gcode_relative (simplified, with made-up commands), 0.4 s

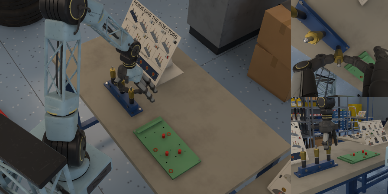R 558 81 118, 0 -3 -100, 38 -92 3, 22, tips 0 -26 157, 30 108 170, 0 20 160, -30 107 170. Camera -392 -682 1434, 54 39 -74, 58 -81 0

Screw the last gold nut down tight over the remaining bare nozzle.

G91 G1 X0.1 Y0.3 Z0.2 A0.3 B0.1 C-2.7 S7.0
M100 (index) 0.0 -9.1 4.1
M100 (ring) 0.0 -3.1 1.4
